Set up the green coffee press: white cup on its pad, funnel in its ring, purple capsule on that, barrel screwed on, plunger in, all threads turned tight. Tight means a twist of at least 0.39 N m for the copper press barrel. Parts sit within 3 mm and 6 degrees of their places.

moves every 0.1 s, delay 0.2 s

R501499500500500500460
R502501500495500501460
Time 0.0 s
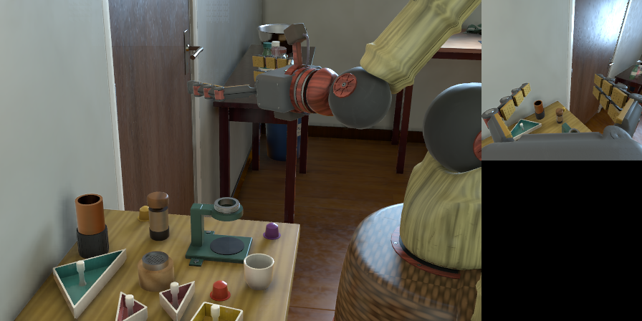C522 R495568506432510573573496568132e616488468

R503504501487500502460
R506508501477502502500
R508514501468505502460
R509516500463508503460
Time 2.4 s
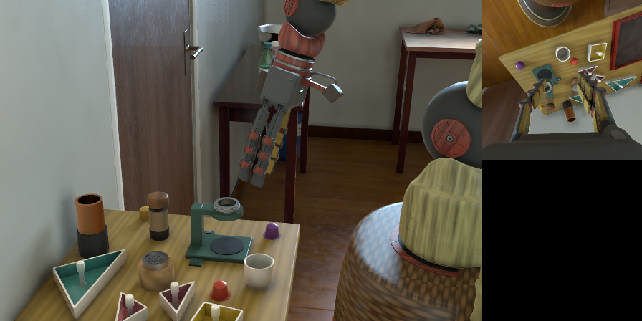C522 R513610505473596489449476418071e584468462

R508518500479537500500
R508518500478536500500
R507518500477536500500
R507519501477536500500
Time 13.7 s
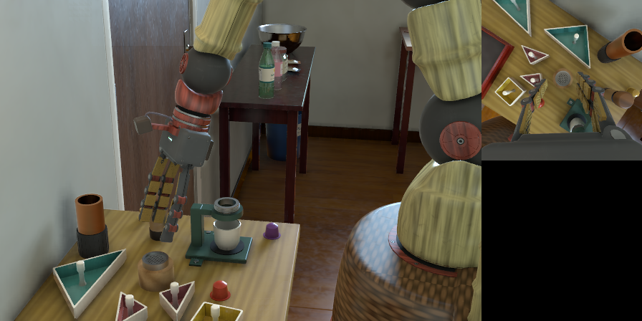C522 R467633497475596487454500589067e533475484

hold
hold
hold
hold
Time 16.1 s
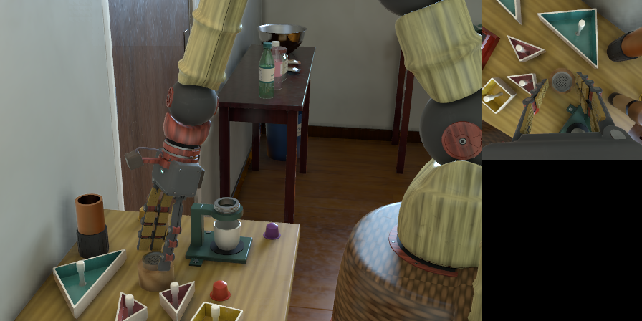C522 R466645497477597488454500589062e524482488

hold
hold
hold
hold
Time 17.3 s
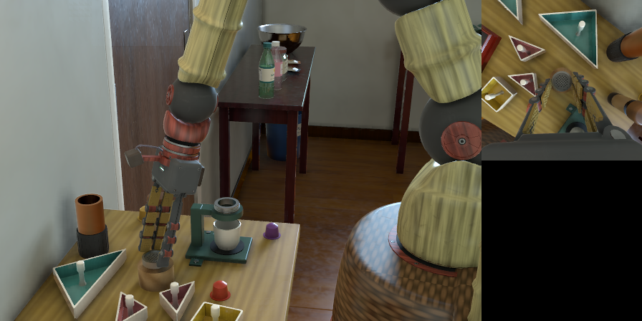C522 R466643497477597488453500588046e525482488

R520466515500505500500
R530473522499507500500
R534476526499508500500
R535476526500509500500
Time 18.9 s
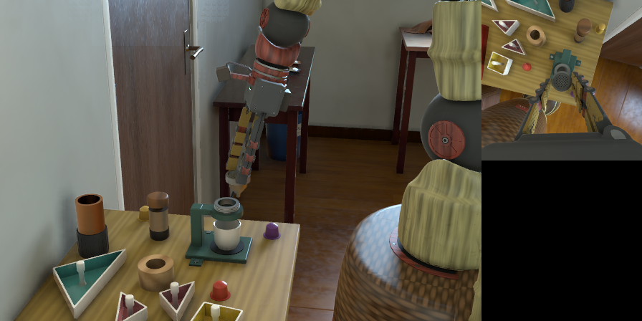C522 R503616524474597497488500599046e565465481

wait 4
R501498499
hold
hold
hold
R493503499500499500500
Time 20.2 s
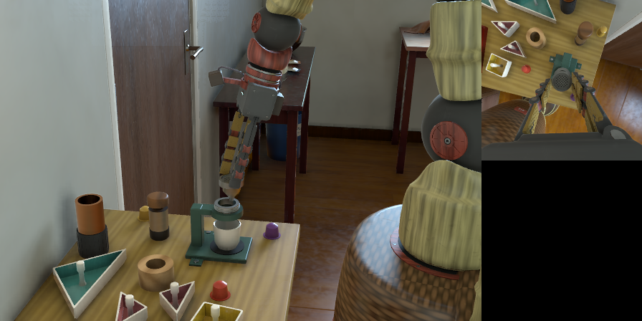C522 R499620524475597496486500599046e560466485

R501514499
R502511499
R501508499
hold
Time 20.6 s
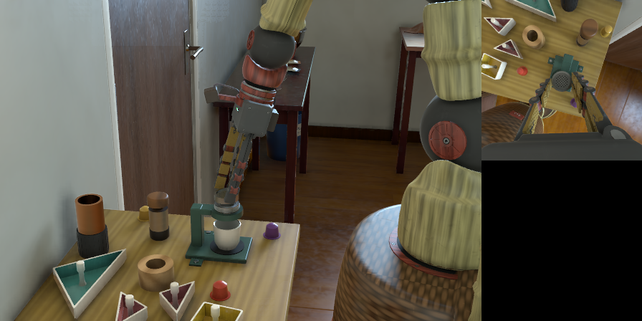C522 R498627524474596496485500599046e555469490

hold
R501500499500500500514
hold
hold
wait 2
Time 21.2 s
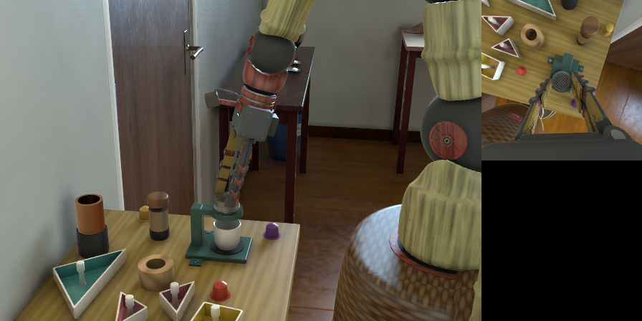C522 R498628524474596496485500599046e554470490

hold
hold
hold
hold
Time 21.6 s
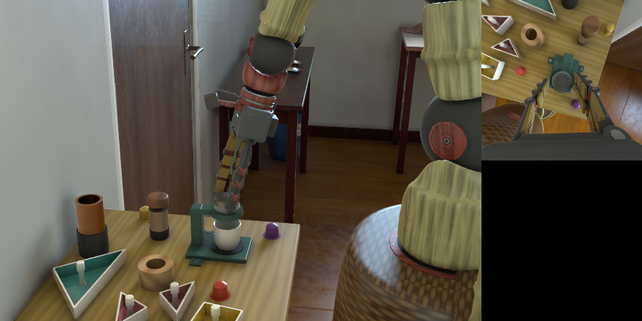C522 R498628524474596496485500599060e554470491

hold
R501489499
R503482501500501500500
R514485507500504500500
R527496512499507500500
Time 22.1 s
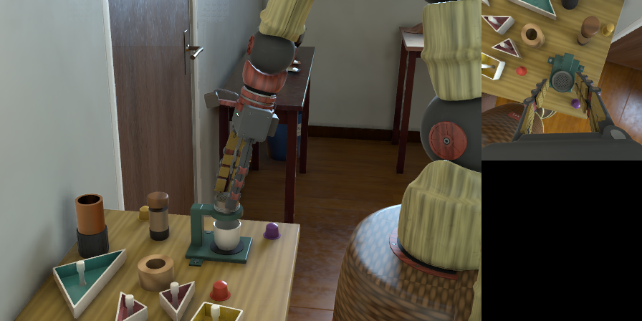C522 R498625524474596497485500599060e557468488

R535507519500510501500
R539516521500511501500
R538522520500511501500
R533525517500511501500
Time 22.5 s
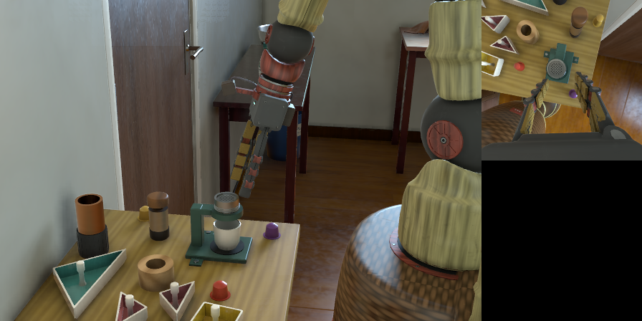C522 R507624529473596499495500600060e561468489

R526526512501509500500
R518524508501506500500
R511519504501503500500
R506513501
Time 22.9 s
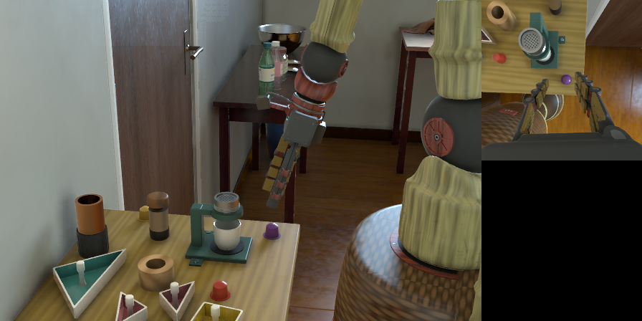C522 R522636537471596502511501599060e563475500

R502506500501501500500
hold
hold
R501498499
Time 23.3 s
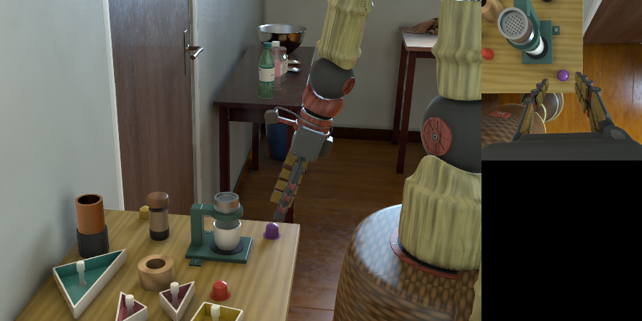C522 R524642538471596503513501599060e562478502

hold
hold
R498508500500499500481
R496517501
R495520501500499500500
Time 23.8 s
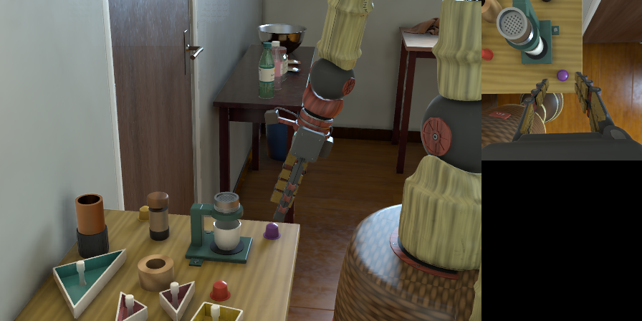C522 R524642538471596504513500599060e562479502

R495516501501499500500
R496513500501499500500
R497510499
R498505499
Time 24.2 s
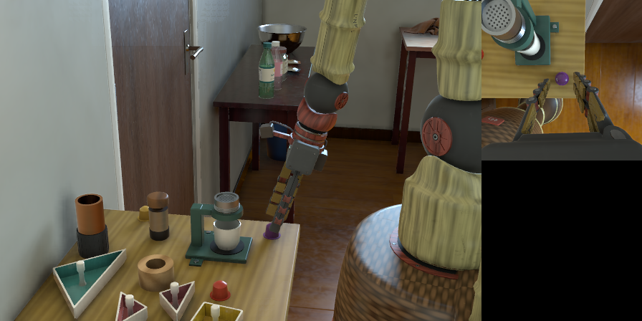C522 R522651538471596503512500599046e559486506

hold
hold
hold
hold
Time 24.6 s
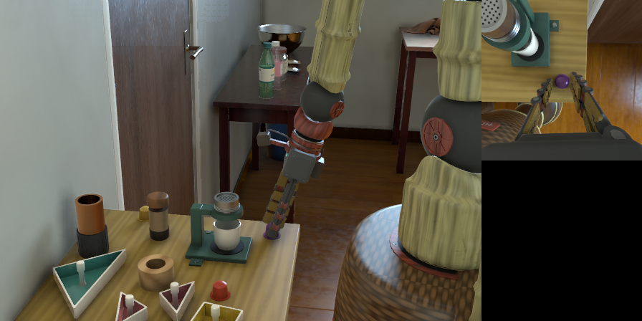C522 R521653538471596503511500599041e558487507

R500499499500500500482
hold
R501498499
R501498499
hold
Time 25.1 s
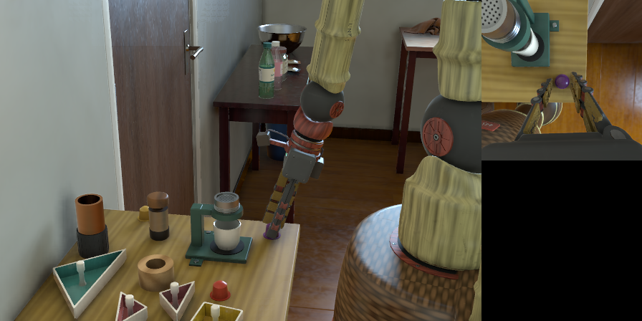C522 R521653538471596503511500599038e558487507

hold
hold
hold
hold
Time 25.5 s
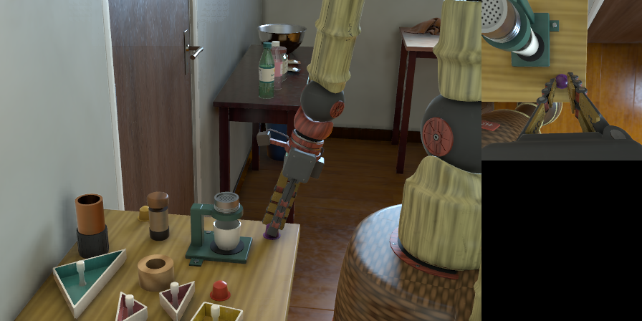C522 R521653538471596503511500599025e558487507

hold
R501490499
R501480499
R499469498500499500500
R496463495500498500500
R491458492500496500500
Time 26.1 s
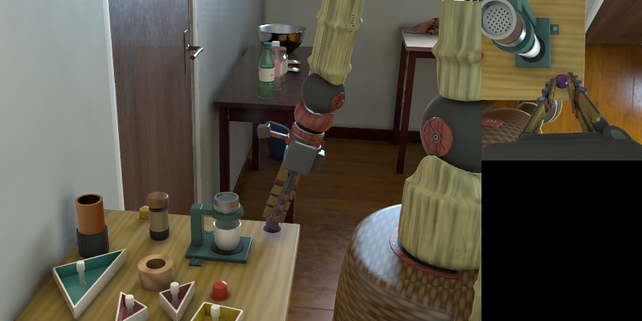C522 R521645538471596503511500599025e559481504

R486457489500495500500
R482457486499494500500e511479468
R478460483499492500500e512485467
R473469481500490500500e505492475
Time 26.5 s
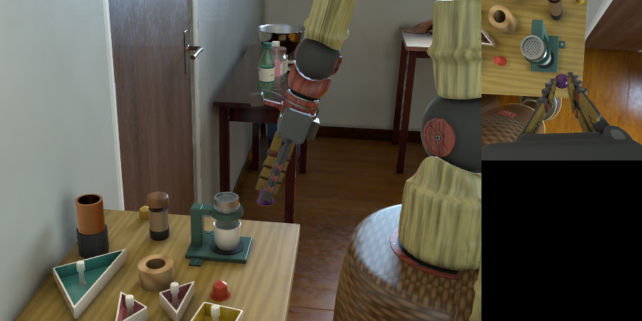C522 R515628535471596502504500600025e563469492

R469480479500490500500
R470490480499490500500
R475497484499492500500
R484502490499495501500
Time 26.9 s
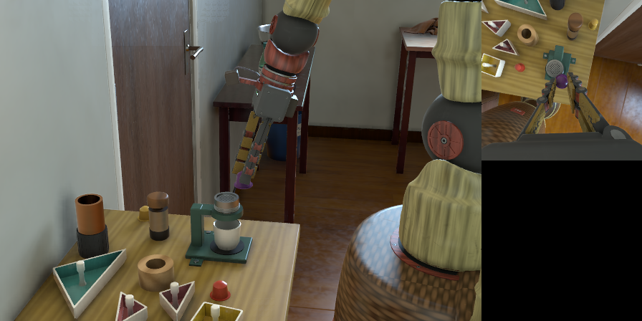C522 R502619527471596498490499600025e564467484

R493504494499497501500
R499503497
hold
R501499500500500501500
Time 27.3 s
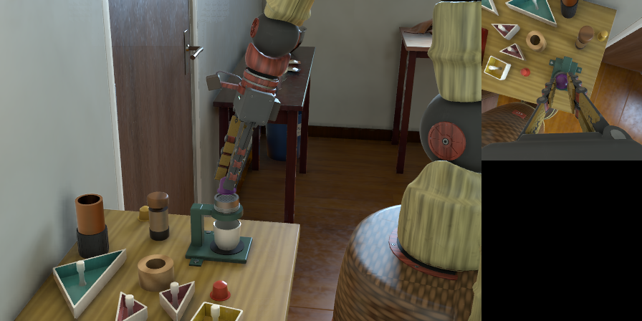C522 R498620524472596495485500599025e560468485

hold
hold
hold
R500502499
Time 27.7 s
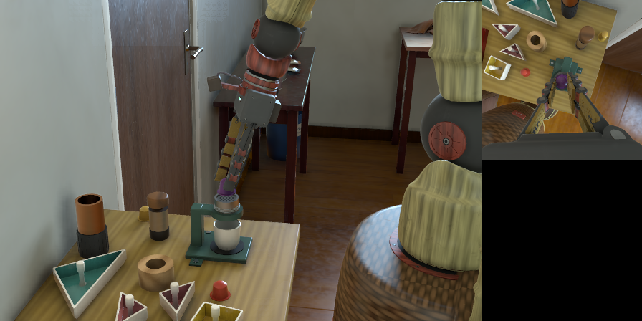C522 R498621524471596495485500599025e560468485

R500504500
R500505500
R500505500
R501505499
R501503499
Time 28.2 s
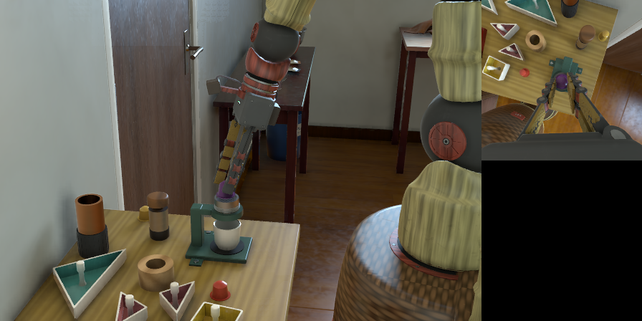C522 R497622524471596495485500599025e559468487

R502502499
hold
hold
hold
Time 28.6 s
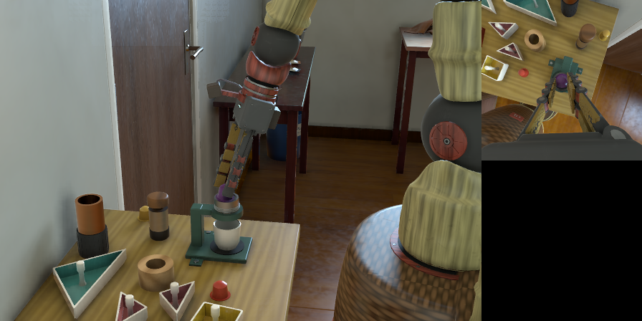C522 R497624524470595496485500599025e558469488

R500501499500500500517
hold
hold
hold
hold
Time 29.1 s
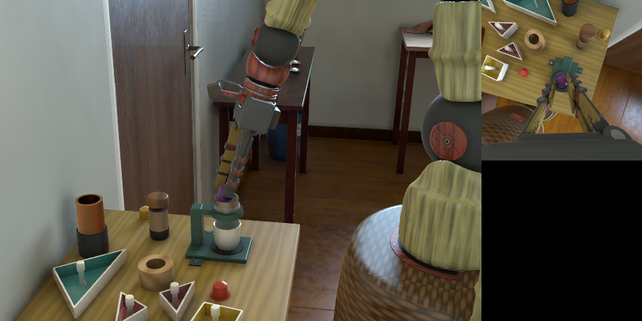C522 R497624524471595496485500599025e558469488

hold
hold
hold
hold
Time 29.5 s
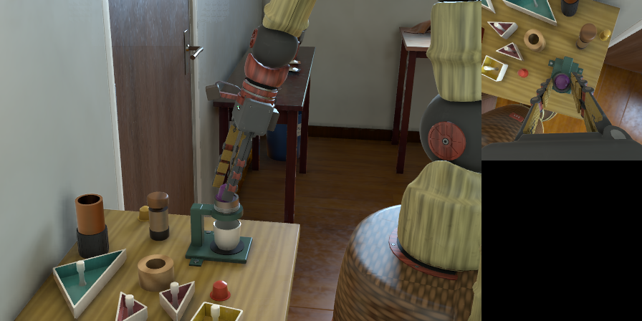C522 R497625524471596495485500599042e558469488

hold
R501499500500500500481
hold
hold
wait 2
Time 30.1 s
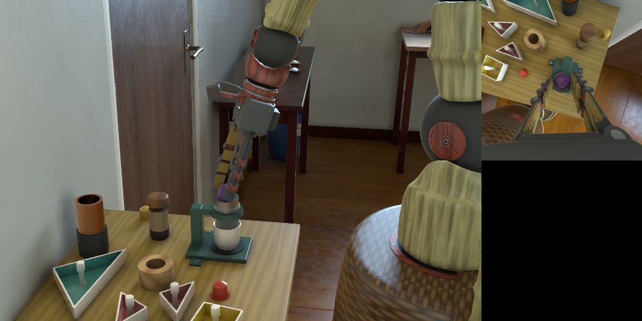C522 R497625524471596495485500599042e558469488

hold
hold
hold
hold
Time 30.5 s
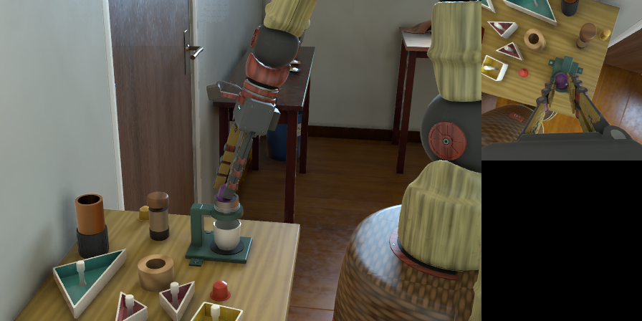C522 R497625524471596495485500599026e558469488

hold
R501497499
R501496499
R502497500
R502499500
R501501500
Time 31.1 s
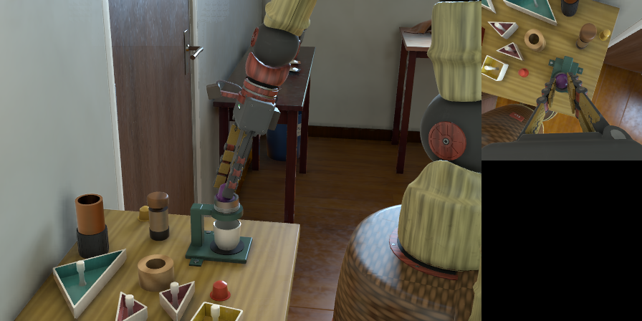C522 R497624524471596496485500599026e558469487

R501502500
R501501499
hold
hold
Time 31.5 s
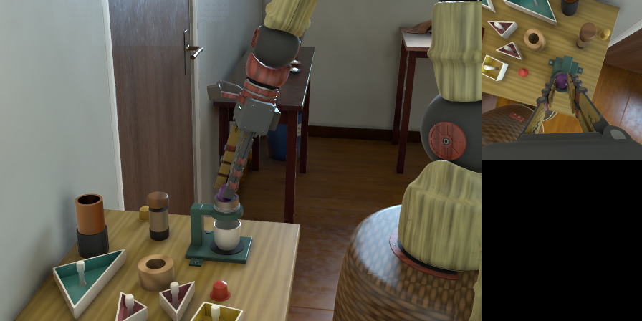C522 R498625524471595495485500599026e558469488

hold
R501500500500500500516
hold
hold
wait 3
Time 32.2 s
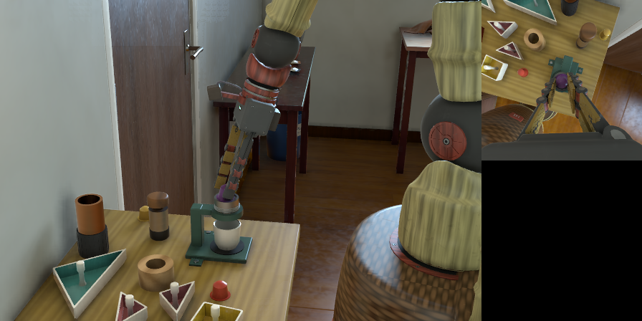C522 R498625524471596495485500599030e557470488

hold
hold
R501498499
hold
hold
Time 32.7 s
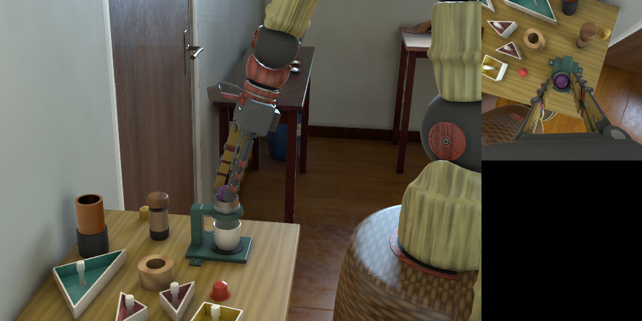C522 R498625524471596496485500599042e558469488

hold
R501489500500500500524
R500480499501498500500
R492477499504488500500
R482482498508476500500
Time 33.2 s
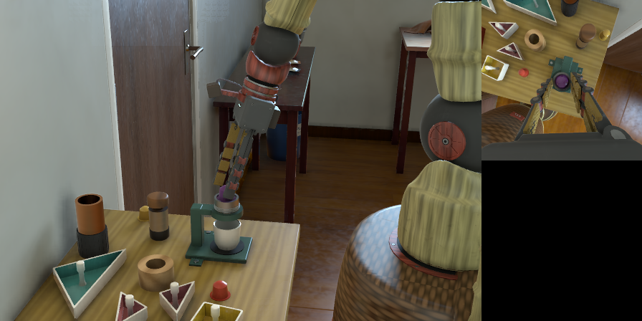C522 R497621524471596496484499599042e560468485

R474489498510467500500
R471496498511463500500
R470499498511462501500
R471499498511462501500
